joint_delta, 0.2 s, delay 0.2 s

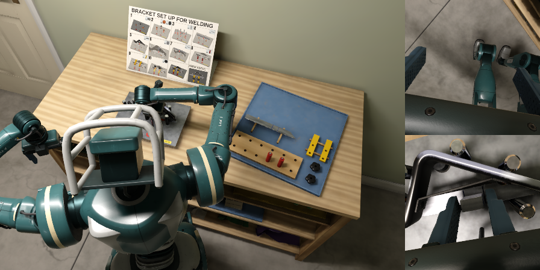R joints 88 32 -92 103 -114 92 106, 501 -138 73, 31 -20 -93, -55 -83 -1, 33. L joints 101 69 -88 127 -79 98 -121, 347 269 156, 0 0 -100, 0 -100 0, 110. Torso joints 370. Base. Camera -363 -70 1200, 52 -17 -84, -29 -96 1

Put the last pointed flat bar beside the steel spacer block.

R546551533536559539428506 L500499500500500500501500
